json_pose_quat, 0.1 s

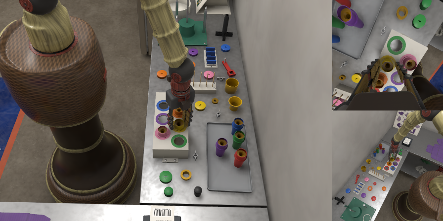R 509 -230 93, 0 0 -100, -89 -46 0, 50. Camera 474 -974 1093, -1 62 -78, 100 1 0
{"arm": {"position": [0.509, -0.230, 0.093], "rotation": [0.000, 0.853, -0.521, -0.002], "gripper": 0.050}}

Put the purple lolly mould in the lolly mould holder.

{"arm": {"position": [0.514, -0.232, 0.111]}}
